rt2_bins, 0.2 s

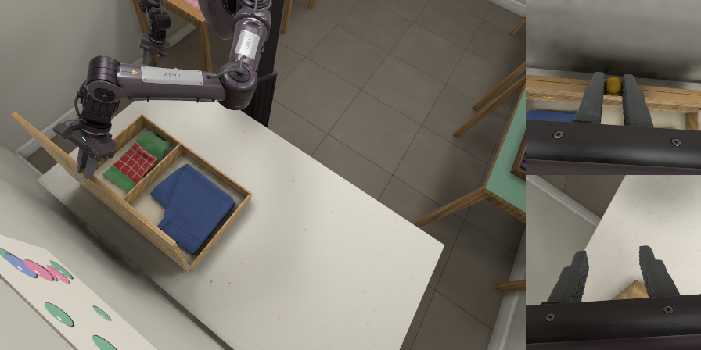R 356 -174 177, 41 0 -91, -80 48 -35, 50. L 673 433 475, 58 28 -77, 44 -90 0, 17. Base. Camera 477 921 1208, -27 -33 -90, -88 48 9

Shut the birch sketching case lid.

0 128 128 128 128 128 128 139 125 126 128 128 128 128 255 128 128 128
